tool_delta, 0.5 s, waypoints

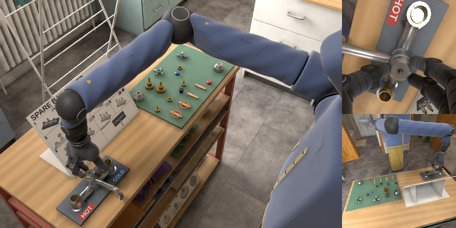R -296 1074 696, 0 100 0, -96 0 27, 29, tips 0 -27 177, 15 26 178, -15 25 178. Base. Camera 1192, -1 74 67, 100 1 0

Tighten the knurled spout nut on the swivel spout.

R500500501500500437512t500494500i500505500m500507500 B500500500
